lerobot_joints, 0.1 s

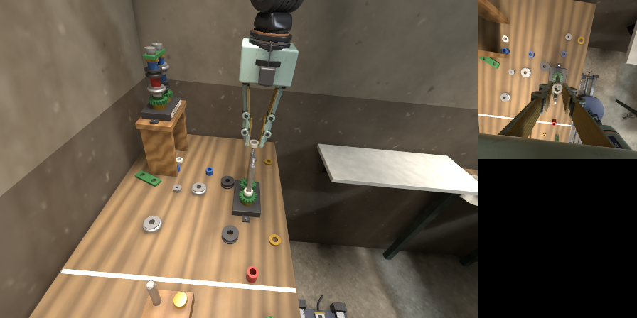R joints -13 29 105 0 46 42, 735 167 238, 0 0 -100, -48 -88 0, 26. Torso joints 143. Base. Camera 301 462 566, 68 -39 -62, -44 -89 8
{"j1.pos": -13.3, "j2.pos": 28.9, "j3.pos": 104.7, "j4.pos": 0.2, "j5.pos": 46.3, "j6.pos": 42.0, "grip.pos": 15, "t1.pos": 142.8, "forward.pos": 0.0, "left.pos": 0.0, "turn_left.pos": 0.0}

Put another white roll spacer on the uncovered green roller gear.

{"j1.pos": -13.2, "j2.pos": 29.3, "j3.pos": 105.0, "j4.pos": 0.2, "j5.pos": 45.6, "j6.pos": 41.8, "grip.pos": 8, "t1.pos": 142.8, "forward.pos": 0.0, "left.pos": 0.1, "turn_left.pos": 0.0}
